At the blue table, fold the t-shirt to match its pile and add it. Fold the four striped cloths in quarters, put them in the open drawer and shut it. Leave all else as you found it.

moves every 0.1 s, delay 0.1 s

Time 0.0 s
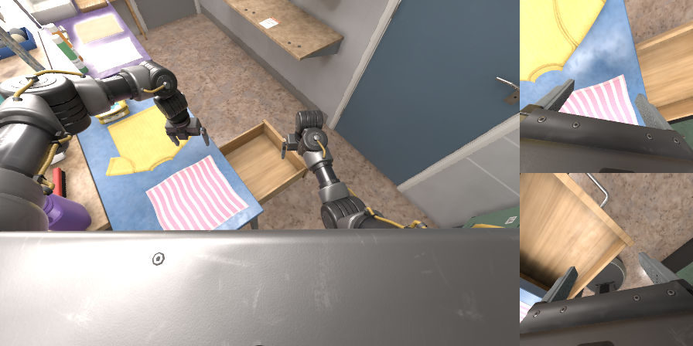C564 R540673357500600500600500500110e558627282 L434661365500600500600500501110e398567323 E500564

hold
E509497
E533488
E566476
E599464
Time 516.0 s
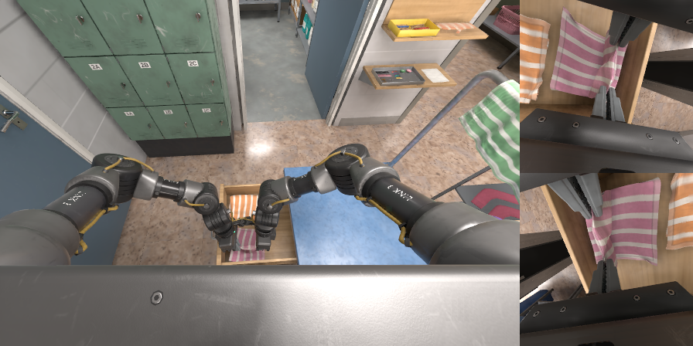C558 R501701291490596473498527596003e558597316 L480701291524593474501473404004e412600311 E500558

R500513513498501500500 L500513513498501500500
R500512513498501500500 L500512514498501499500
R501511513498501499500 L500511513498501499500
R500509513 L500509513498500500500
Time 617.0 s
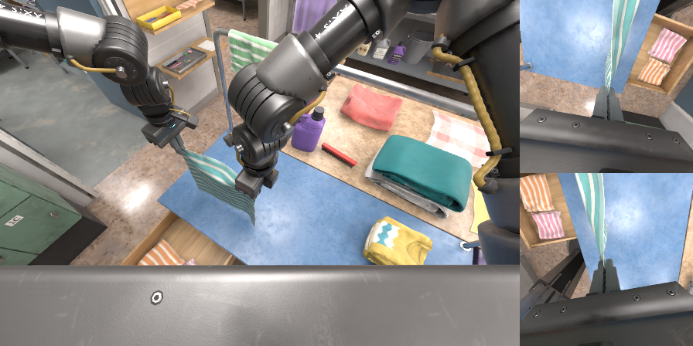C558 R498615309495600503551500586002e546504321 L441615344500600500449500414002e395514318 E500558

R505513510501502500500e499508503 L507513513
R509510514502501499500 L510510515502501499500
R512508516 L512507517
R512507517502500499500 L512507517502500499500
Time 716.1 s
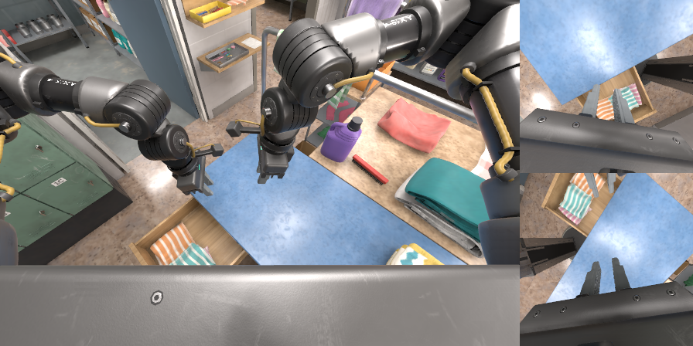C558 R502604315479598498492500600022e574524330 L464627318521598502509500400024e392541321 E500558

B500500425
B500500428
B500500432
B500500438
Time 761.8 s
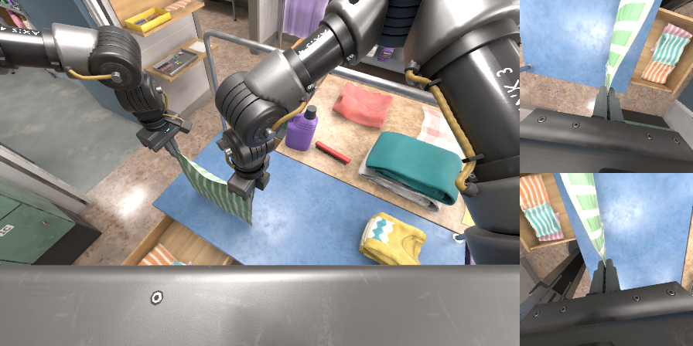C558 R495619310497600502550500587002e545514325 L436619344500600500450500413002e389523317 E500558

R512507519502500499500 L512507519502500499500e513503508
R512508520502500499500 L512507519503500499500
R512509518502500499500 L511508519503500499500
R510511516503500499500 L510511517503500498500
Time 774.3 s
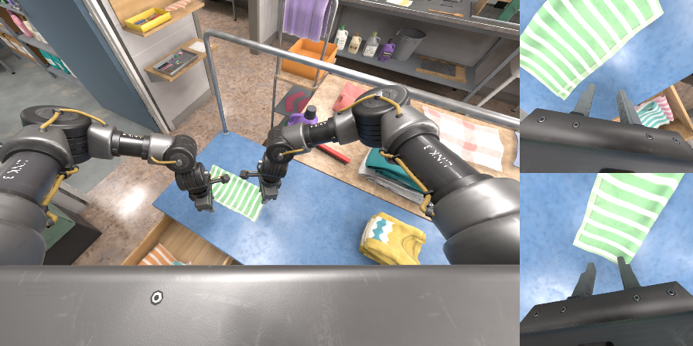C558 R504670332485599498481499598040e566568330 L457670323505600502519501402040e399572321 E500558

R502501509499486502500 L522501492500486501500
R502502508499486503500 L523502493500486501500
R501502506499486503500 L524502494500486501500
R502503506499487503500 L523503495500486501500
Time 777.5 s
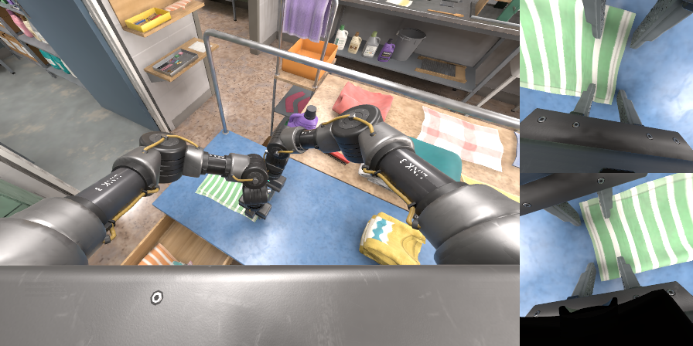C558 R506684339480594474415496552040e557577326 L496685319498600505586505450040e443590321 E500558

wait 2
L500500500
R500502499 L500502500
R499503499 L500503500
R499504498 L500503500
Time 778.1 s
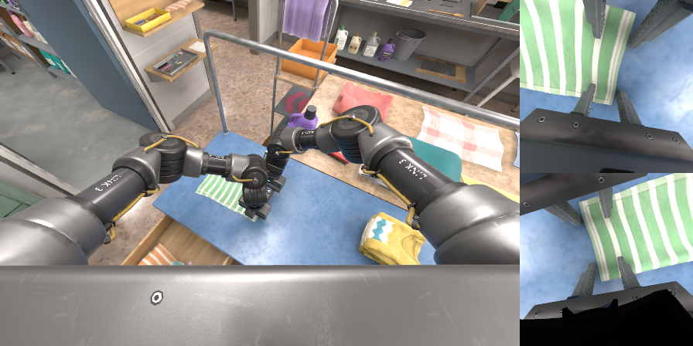C558 R506685339480594474415496552040e557578326 L496686320498600506586505450040e443591320 E500558

R499503499 L500503500
R499503499 L500503500
L500503500
hold
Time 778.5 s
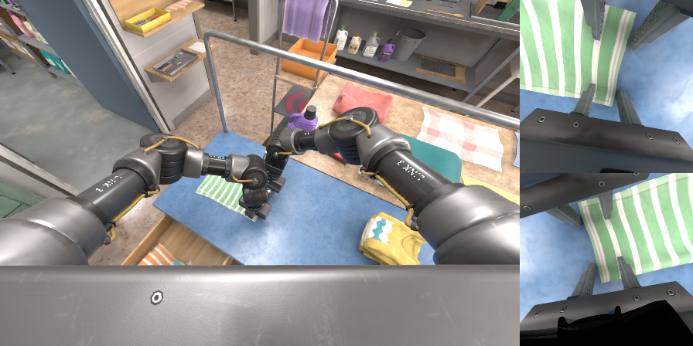C558 R506686339480595474415496552040e556578326 L496687320498600506586505449040e443591321 E500558

hold
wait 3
R500503499500499501493 L500503500500500500494
hold
hold
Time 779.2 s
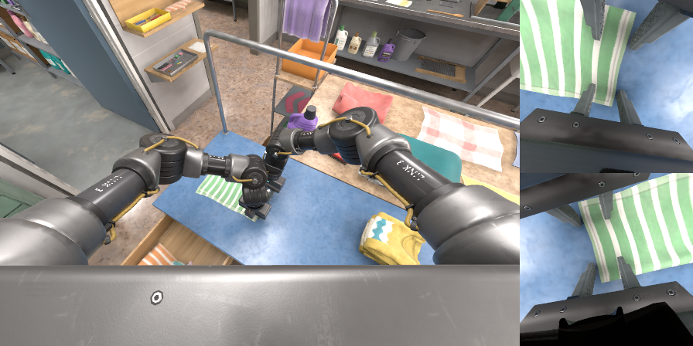C558 R506686339480595474414496551040e556578326 L496686320498600505586504449040e443591321 E500558

L499503501501500501497
hold
L498503501
R499503500500500500490 L498503501500500500493
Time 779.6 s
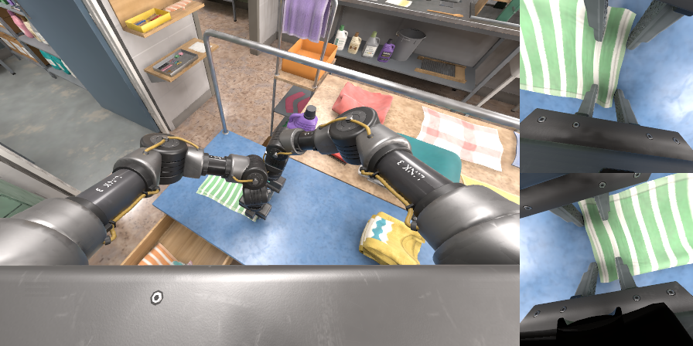C558 R506686339480595474414496551033e556578326 L496687320498600506586504449031e443591321 E500558

R499503500500500500490
R499502500499500500503
R499503500
hold
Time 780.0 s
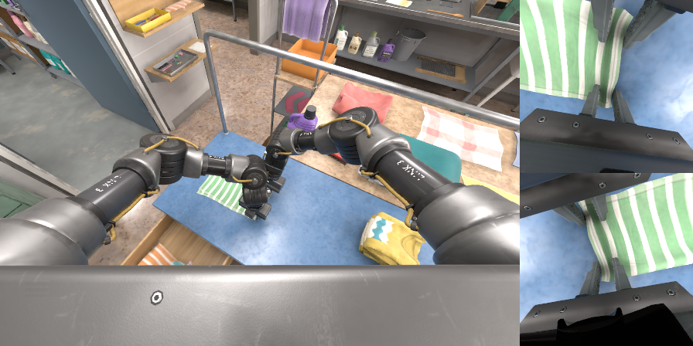C558 R505686339480594474414496551023e556578326 L496687320498600505586504449025e443591321 E500558

R500503500
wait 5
R500503500501501500500 L499504500500499501500
hold
R500504500500500501500 L499503500
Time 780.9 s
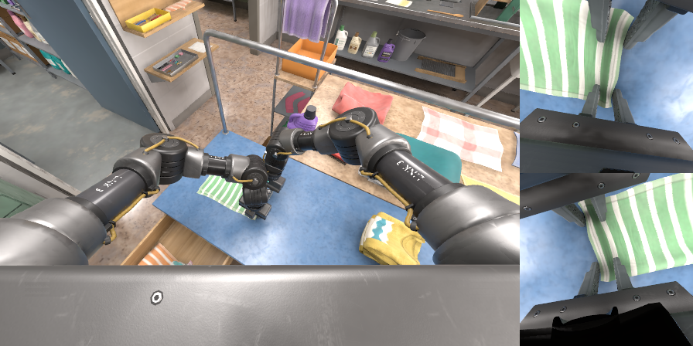C558 R505686339480594474414495552026e556579326 L496687320498600506586505449025e443591321 E500558

R500503500499500501490 L499503501500500500490
R500503500500500500490 L499503501500500500490
R500503500500500500490
hold
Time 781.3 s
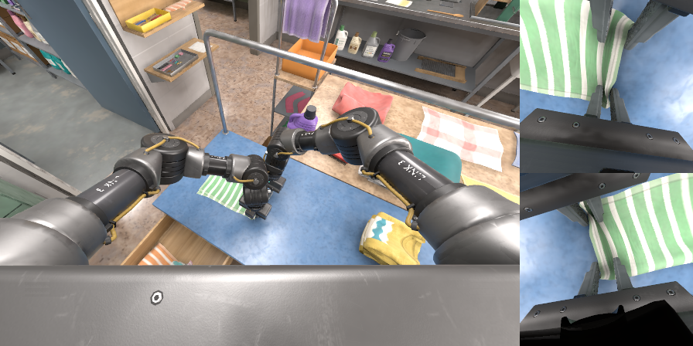C558 R506686338479594474415495552023e557579326 L496686320497600506586505450015e443591321 E500558

R500503500
hold
L499504500500500501500
R500504500500500501500 L499503500501500501503
R500504500501501501503 L500503500501500501500
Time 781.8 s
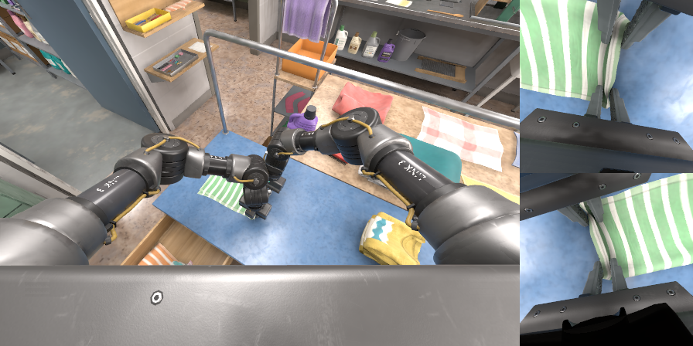C558 R505686339479594475415495552016e557579326 L496687320497600506586506450015e444591321 E500558

R501503500501501500503 L501504499500500500497
R501503500500500500492 L501504499500500500491
R501503500500500500492 L501503499500500500491
R501504499500500500491 L499503500500500500494
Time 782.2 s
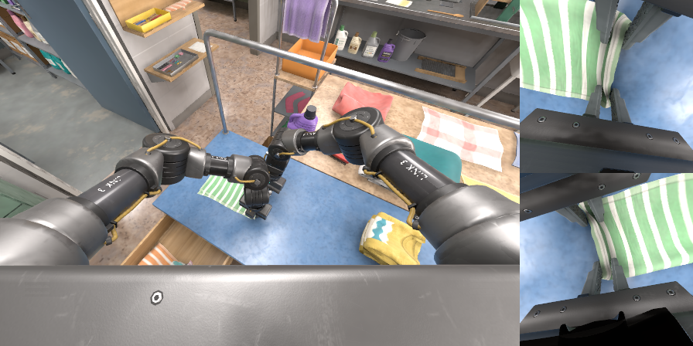C558 R505686339478594475415493552019e558579326 L496686320496600507586507450013e445591320 E500558

R500503500500500500493
R500503500500500500494
R500503501500500500494
R501504500500500500495
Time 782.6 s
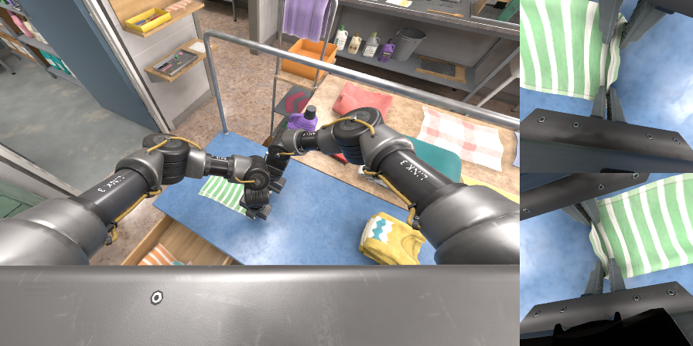C558 R505686338478594476415493552010e558579326 L496686320496600507586507450005e444591320 E500558

R501504500499500500495
R501503500499500500495
hold
hold
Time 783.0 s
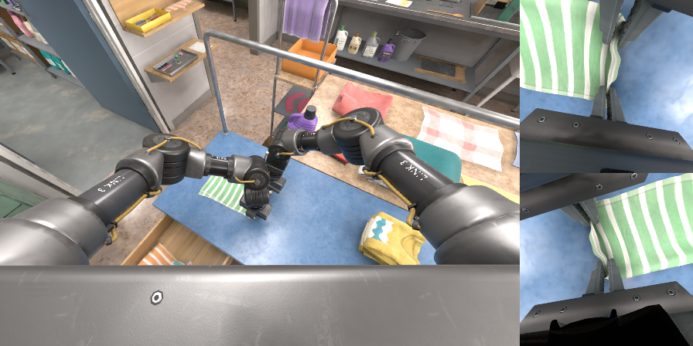C558 R505686339477594475415493552009e558579326 L496686320496600507586507450005e444591320 E500558

R501504500
hold
hold
L499504500
R501503500
hold
L499503500
R501504500
hold
hold
R501503500
L499504500
hold
R501504500 L499503500
hold
hold
hold
R501503500 L499504500
hold
hold
L499503500
R501504500
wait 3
R501503500 L499504500
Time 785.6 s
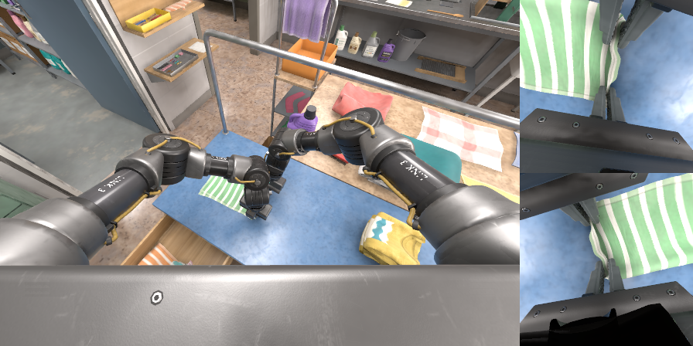C558 R505686338477594475415493552010e558579326 L496686320496600507586507450005e444591320 E500558

hold
hold
R501504500 L499503500
hold
hold
hold
R501503500 L499504500
hold
hold
R501504500 L499503500
hold
hold
R501503500
L499504500
hold
R501504500 L499503500
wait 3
R501503500500500499510
R501503500500500499508
hold
R502503500 L499502500
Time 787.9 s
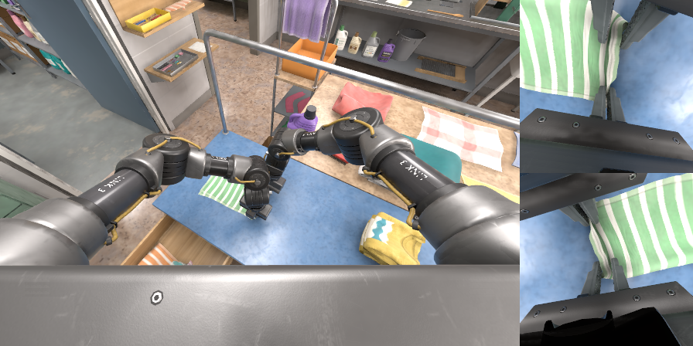C558 R505686338477594475415493552019e558579326 L496686320496600507586507450005e444591320 E500558

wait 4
R502502500
hold
hold
R502502501500500500491
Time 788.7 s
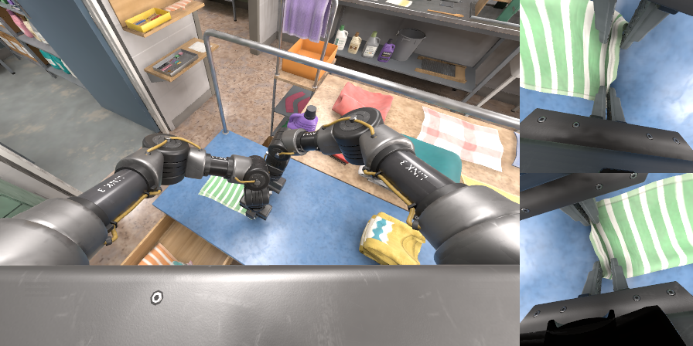C558 R505686338478594475415494552018e558579326 L496686320496600507586507450005e444591320 E500558

R502502501500500500491
R501503501501500500491
R501503500
hold
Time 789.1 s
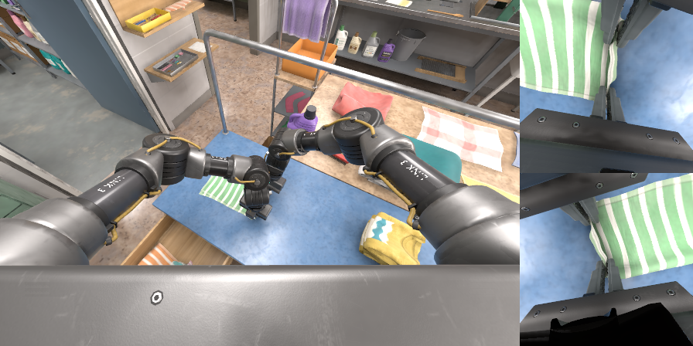C558 R505686338477594475415493552008e558579326 L496686320496600507586507450005e444591320 E500558

R501502500
hold
hold
hold
hold
hold
hold
hold
hold
hold
hold
hold
R501503500
hold
R501502500
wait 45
R501503500499500499497 L499502501500500501497
hold
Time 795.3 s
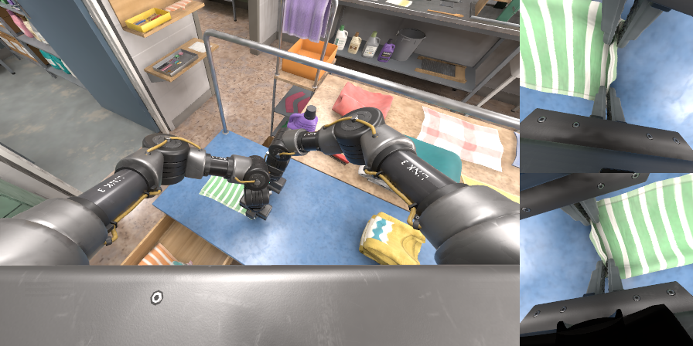C558 R505686338477594476415493552008e559579326 L496686320496600507586507450005e444591320 E500558

hold
L499502500500500500504
L499502500500500500504
R501503501500500500497
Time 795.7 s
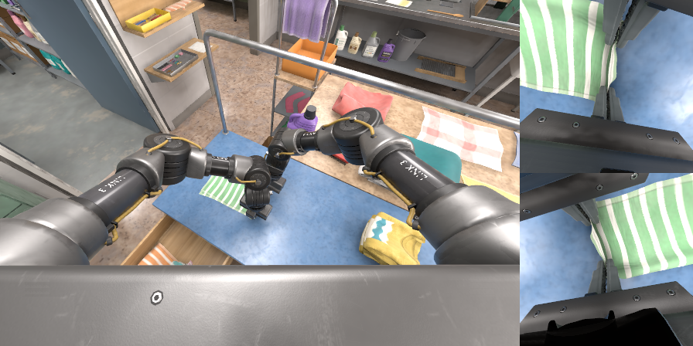C558 R505686338478594475415494552004e558579326 L496686320495600507586507449003e445591320 E500558

hold
hold
hold
hold
R501503501500500500504
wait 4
R500500501501500499500 L499499501500499499500
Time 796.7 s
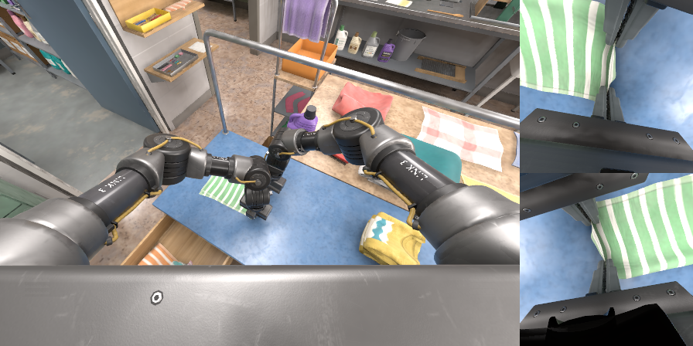C558 R505686338477594475415493552003e558579326 L496686320495600507586507449003e445591320 E500558

R500496501501499498500 L498496501500498498500
R499493501500498497500 L498493501500498498500
R499492501500498497500 L498491501499498498500
R499491501500497497500 L498490501499498497500
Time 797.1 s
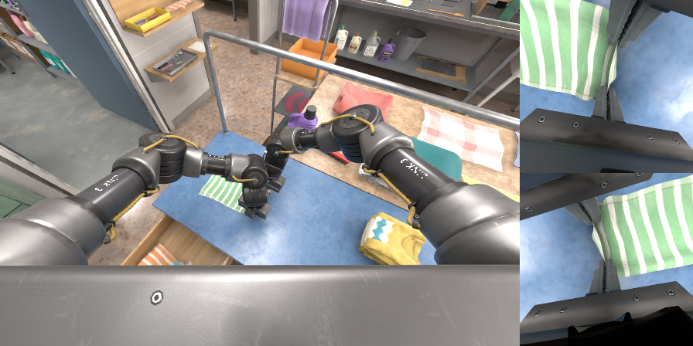C558 R505684338480595475414495550003e557577326 L496684320498600507587505451003e443591320 E500558

R499491501500497497500 L498490501500498497500
R498491501500497497500 L498490501500498497500
R498492501501498498500 L498491501500498497500
R499493501501498498500 L498492501
